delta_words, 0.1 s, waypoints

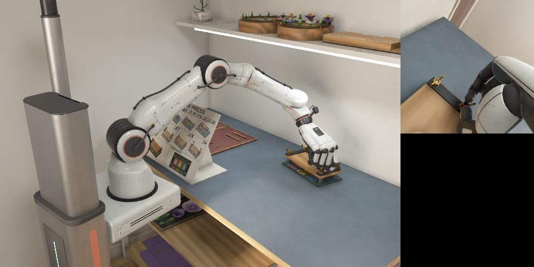R 466 736 1378, 2 100 -3, 59 -4 -81, 1, tips 24 51 154, 26 82 157, 9 64 89, -14 61 80, -31 60 72. Base. Camera 799, 0 38 92, 100 1 0

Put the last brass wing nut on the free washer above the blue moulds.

R right 0 open 3t500497500i500501500m500500500r500500500l501499500 B500500500
